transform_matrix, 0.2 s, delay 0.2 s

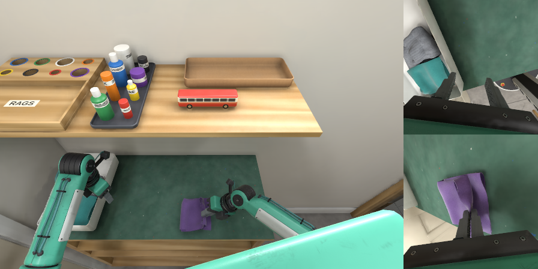R 407 -103 870, 14 63 -77, -18 -75 -64, 4. L 527 265 988, 0 1 -100, -70 -72 0, 60. Base. Camera 130 -19 1691, 64 -16 -75, -24 -97 0
right matrix: 0.974 -0.178 0.140 0.407 -0.227 -0.746 0.626 -0.103 -0.007 -0.641 -0.767 0.870; gripper: 0.004
left matrix: 0.718 -0.696 -0.004 0.527 -0.696 -0.718 0.009 0.265 -0.009 -0.004 -1.000 0.988; gripper: 0.060
base: 0.000 0.000 0.000

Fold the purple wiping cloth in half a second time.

right matrix: 0.974 -0.178 0.140 0.407 -0.226 -0.745 0.627 -0.103 -0.007 -0.642 -0.766 0.870; gripper: 0.021
